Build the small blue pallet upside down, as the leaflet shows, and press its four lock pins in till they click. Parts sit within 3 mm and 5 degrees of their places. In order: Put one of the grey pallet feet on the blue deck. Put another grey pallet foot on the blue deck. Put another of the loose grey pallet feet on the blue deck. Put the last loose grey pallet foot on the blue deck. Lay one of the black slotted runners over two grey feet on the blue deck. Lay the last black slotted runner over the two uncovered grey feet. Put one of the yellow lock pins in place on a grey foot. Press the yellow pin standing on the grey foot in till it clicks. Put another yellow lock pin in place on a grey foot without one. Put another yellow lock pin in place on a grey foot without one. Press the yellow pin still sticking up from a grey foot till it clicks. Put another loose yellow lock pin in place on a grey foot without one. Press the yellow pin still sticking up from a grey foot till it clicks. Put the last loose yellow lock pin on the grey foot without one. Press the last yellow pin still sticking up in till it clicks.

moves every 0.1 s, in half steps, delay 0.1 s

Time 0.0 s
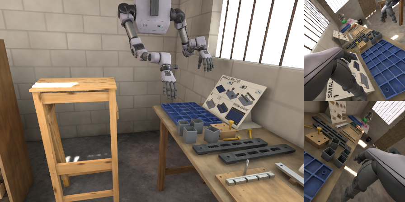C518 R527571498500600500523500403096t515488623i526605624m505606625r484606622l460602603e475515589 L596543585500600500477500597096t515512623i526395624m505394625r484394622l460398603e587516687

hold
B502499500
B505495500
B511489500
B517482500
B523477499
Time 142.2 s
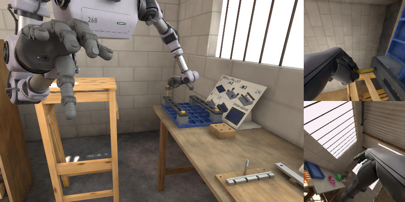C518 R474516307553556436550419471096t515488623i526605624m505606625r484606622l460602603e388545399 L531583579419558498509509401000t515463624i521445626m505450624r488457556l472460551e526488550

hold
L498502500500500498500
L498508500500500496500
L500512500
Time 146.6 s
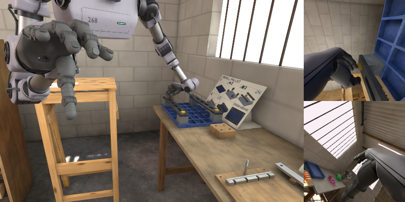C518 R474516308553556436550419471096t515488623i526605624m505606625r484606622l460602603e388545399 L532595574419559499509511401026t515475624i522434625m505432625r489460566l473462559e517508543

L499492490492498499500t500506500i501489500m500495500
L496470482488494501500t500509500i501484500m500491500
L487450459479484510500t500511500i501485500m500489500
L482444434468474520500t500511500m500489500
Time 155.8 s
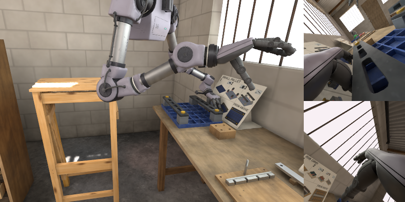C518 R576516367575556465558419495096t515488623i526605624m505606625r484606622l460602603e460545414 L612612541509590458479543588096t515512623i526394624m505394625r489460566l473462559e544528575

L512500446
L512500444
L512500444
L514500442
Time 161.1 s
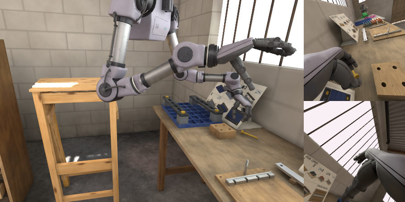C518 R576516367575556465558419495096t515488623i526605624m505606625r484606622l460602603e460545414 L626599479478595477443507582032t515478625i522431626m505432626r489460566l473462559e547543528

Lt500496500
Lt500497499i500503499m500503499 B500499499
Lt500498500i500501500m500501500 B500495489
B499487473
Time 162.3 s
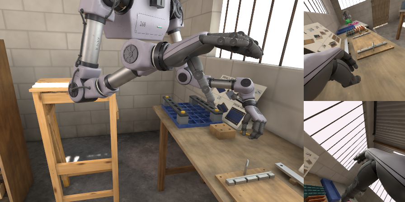C518 R536516333564556447555419480096t515488623i526605624m505606625r484606622l460602603e436545408 L612599429473595484466507594021t515472625i522435625m505435625r489460566l473462559e549543497

hold
hold
hold
hold
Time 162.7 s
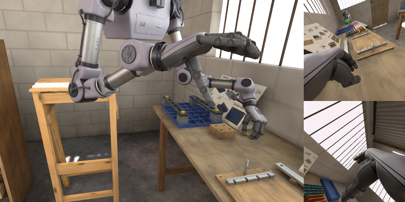C518 R536516334563556447555419480096t515488623i526605624m505606625r484606622l460602603e436545409 L613599429473595484466507594021t515472625i522435625m505435625r489460566l473462559e549543497

L502500502500498500500
L508496513502482500500
L513494527506464499500
L521500540508446501500
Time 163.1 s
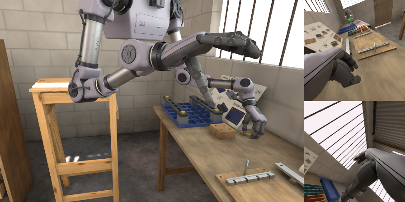C518 R536516333563556447555419480096t515488623i526605624m505606625r484606622l460602603e436545409 L614598431475595482458506591021t515472625i522435625m505435625r489460566l473462559e548543498

L525506545508434501500
L528510551510428501500
L526512549512430499500
L528512549512430499500
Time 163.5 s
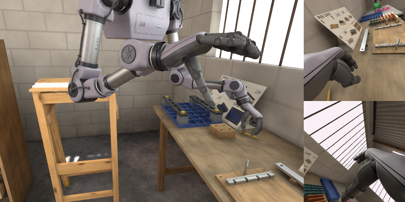C518 R536516334563556447555419480096t515488623i526605624m505606625r484606622l460602603e436545409 L619600440482596479423500563021t515472625i522435625m505435625r489460566l473462559e539546503

L530514549510428499500
L528516549510428499500
L528518547512428501500
L527516545512428501500
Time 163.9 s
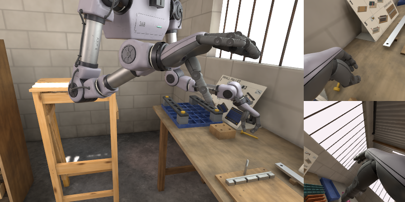C518 R536516334563556447555419480096t515488623i526605624m505606625r484606622l460602603e436545409 L625603450493598479402496518021t515472625i522435625m505435625r489460566l473462559e533547502

L529516545512428499500
L529518547512428499500
L529518547512430501500
L529516545512428501500
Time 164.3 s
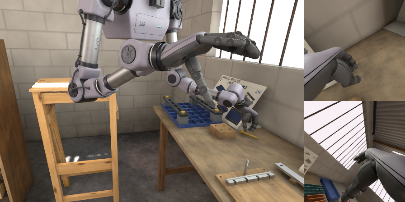C518 R536516334563556447555419480096t515488623i526605624m505606625r484606622l460602603e436545409 L631606460501599485405496468021t515472625i522435625m505435625r489460566l473462559e534546497

L527514543512434501500
L522512534510446499500
L517508524508464499500
L510504513504478502500
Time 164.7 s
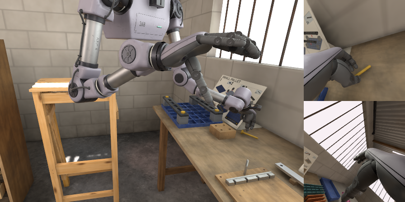C518 R536516334563556446555419480096t515488623i526605624m505606625r484606622l460602603e436545409 L637609468505600493427499432021t515472625i522435625m505435625r489460566l473462559e543544491

L503502510502486502500
hold
L500502502
hold
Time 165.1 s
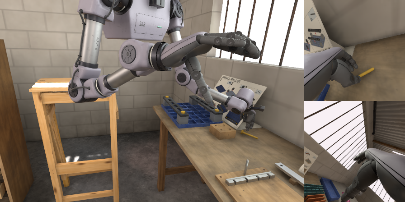C518 R536516334563556447555419480096t515488623i526605624m505606625r484606622l460602603e436545409 L637609470505600495433499426021t515472625i522435625m505435625r489460566l473462559e546543489

hold
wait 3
L500500502
hold
hold
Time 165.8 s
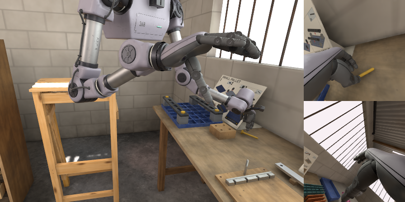C518 R536516334563556447555419480096t515488623i526605624m505606625r484606622l460602603e436545409 L637610470505600495433499426021t515472625i522435625m505435625r489460566l473462559e546543489

hold
L500516500502500500500
L500530500
L498534500500498500500
L500530500
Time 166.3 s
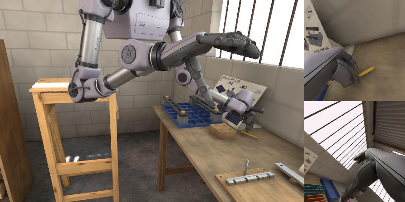C518 R536516334563556447555419480096t515488623i526605624m505606625r484606622l460602603e436545409 L637613470505600496433500426021t515472625i522435625m505435625r489460566l473462559e547542488

L500526500
L500524500
L500516500
hold
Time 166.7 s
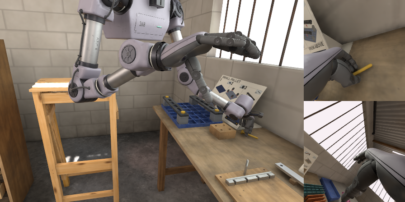C518 R536516334563556447555419480096t515488623i526605624m505606625r484606622l460602603e436545409 L637618470505600495434500425021t515472625i522435625m505435625r489460566l473462559e549542487

hold
Lt501497499i500501500m500501500
Lt500494500i500504500m500504501
hold
Lt500496500i500505500m500504500
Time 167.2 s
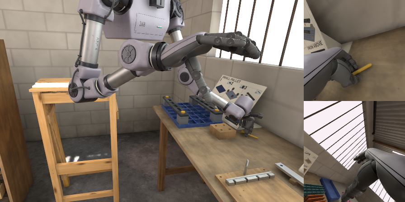C518 R536516334563556447555419480096t515488623i526605624m505606625r484606622l460602603e436545409 L638619470505600495433500425018t515470624i522436625m505436625r489460566l473462559e549541487

Lt500495500i500505500m500505500
Lt500495500i500505500m500505500
Li500505500m500504500
L496500500502502500500t500499500i500502500m500505500
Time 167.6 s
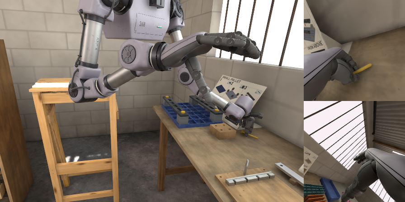C518 R536516334563556447555419480096t515488623i526605624m505606625r484606622l460602603e436545409 L638619470505600495433500425008t515465625i521442625m505442625r489460566l473462559e549541487

L496478502506506499500t501493498i500503499m500502499
L495450509514514496500t502486495i500505497m500504497r500500497l500500498
L493424525529532493500t502480492i499508496m500506496
L487418544543546489500t502482493r500500497l500500497
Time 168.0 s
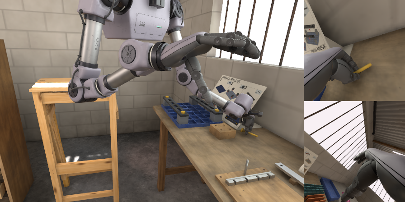C518 R536516334563556447555419480096t515488623i526605624m505606625r484606622l460602603e436545409 L637614471506600500430504429006t515464625i521443625m505443625r489460565l473462559e546543488

L481422563551552488500i499510497m500508497r500500497
L479428577555556486500l500500498
L478440587553556486500r500500497l500500498
L474450593553556486500
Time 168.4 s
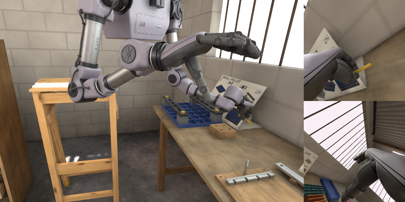C518 R536516333563556447555419480096t515488623i526605624m505606625r484606622l460602603e436545409 L634598484519594528412529463004t514462624i521443625m505443625r489460561l473462556e533547501

L475458595553556486500r500499497l500499498
L473464600555558486500
L474470604553556486500r500499498l500499498
L474474604553556486500
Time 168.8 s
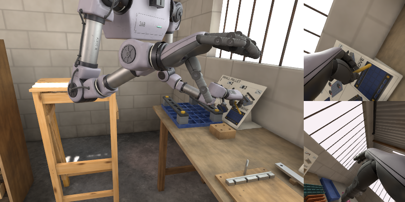C518 R536516333564556447555419480096t515488623i526605624m505606625r484606622l460602603e435545409 L630588504543576548410542513004t514462624i521443625m505444625r488459558l473462554e521544527

L474478606553556486500r500499498l500499498
L472482610553558488500
L474486610551556488500
L476490609551556488500
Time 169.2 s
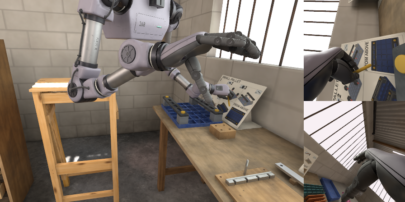C518 R536516334564556447555419480096t515488623i526605624m505606625r484606622l460602603e435545408 L625582526569552550429536561004t514462624i521443625m505443625r488458556l472461551e521524561

L476494609551554488500
L476496607549552488500
L482498589539544490500
L488498568529534493500
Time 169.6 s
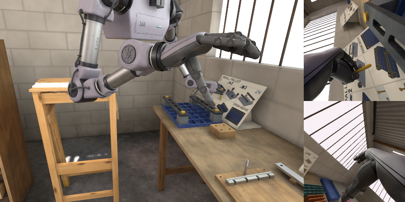C518 R536516334564556447555419480096t515488623i526605624m505606625r484606622l460602603e436545409 L620579547589529534461512591004t514462624i521443625m505443625r488458556l472460551e533499579

L494500537516518496500
hold
L500500502502500500500
L500500500
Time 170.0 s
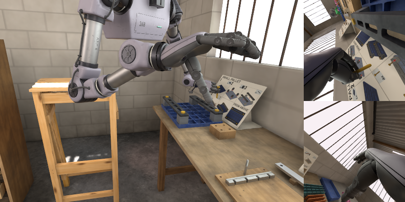C518 R536516334563556447555419480096t515488623i526605624m505606625r484606622l460602603e436545409 L619579556595522522477500597004t514462624i521443625m505443625r488458556l472460551e538493581

hold
B499500500
B493500500
B480499500
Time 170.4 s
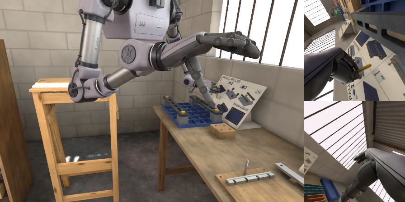C518 R536516334563556447555419480096t515488623i526605624m505606625r484606622l460602603e436545409 L619579556595522522477500597004t514462624i521443625m505443625r488458556l472460551e537493581

B466497500
B452495500
B443495500
B437495500
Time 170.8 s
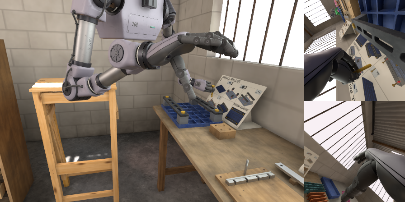C518 R526516340563556447555419480096t515488623i526605624m505606625r484606622l460602603e425545415 L609579562595522523477500597004t514462624i521443625m505443625r488458556l472460551e527493587

B437495500
B439494500
B445495500
B453496501
